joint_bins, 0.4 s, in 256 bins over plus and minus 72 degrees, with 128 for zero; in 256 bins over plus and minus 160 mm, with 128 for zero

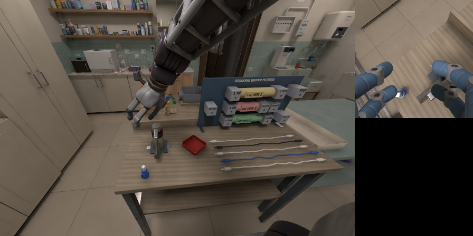R joints -25 -1 120 31 41 43, 703 279 248, 22 47 -85, 80 -59 -12, 50, tips 18 -35 146, 18 32 147, -18 32 147, -18 -32 147. Torso joints 343. Camera 322 181 493, 82 -8 -56, -10 -100 0

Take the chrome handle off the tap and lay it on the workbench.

125 134 119 105 134 172 102 128 124 129 128 136 130 128 136 130 128 120 130 128
